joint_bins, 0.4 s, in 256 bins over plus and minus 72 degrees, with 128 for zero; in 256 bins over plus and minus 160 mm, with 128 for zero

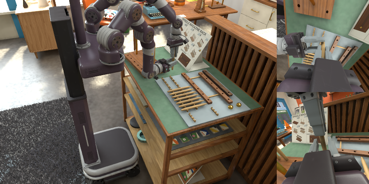R joints -20 51 82 46 1 -89 0, 509 -27 155, 94 33 -1, 33 -94 0, 34. L joints -26 49 20 66 0 45 122, 512 -26 200, 0 0 -100, 99 11 0, 14. Torso joints 848. Base. Camera -150 -1159 908, 27 74 -62, 94 -35 -1

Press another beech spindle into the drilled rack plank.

131 113 134 143 127 134 129 92 135 121 132 136 128 123 121 0 128 128 128 128
